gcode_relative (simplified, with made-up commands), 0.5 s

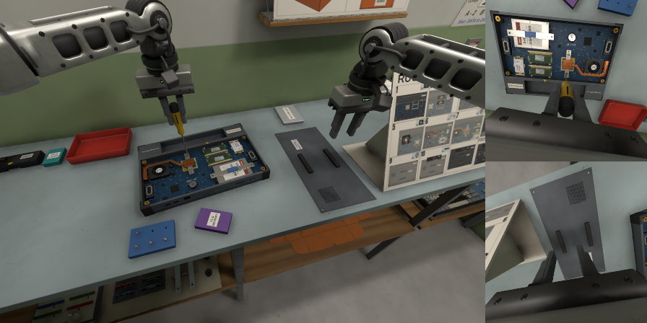R 533 -276 977, 0 0 -100, -17 98 0, 40. L 554 151 1012, -1 -1 -100, -20 98 -1, 21. Base. Camera 120 -2 1306, 69 -2 -72, -3 -100 0

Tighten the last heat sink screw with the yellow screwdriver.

T2 G91 G1 X2.2 Y-0.9 Z0.4 A0.2 B0.1 C58.2 S0.0
